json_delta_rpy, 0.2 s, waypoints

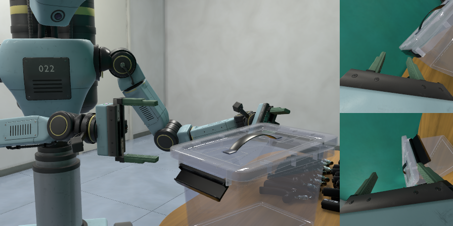R 544 270 237, 48 87 0, 1 0 -100, 110. L 381 657 214, 98 7 18, 19 -43 -88, 58. Camera 1270 169 383, -97 19 -14, 19 98 -1

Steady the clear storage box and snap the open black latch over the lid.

{"right": {"position": {"x": -0.8, "y": 0.3, "z": -19.2}, "rotation": {"roll": 0.0, "pitch": 0.0, "yaw": 0.1}}, "left": {"position": {"x": 0.0, "y": -0.1, "z": -20.0}, "rotation": {"roll": 0.0, "pitch": -0.1, "yaw": 0.1}}}
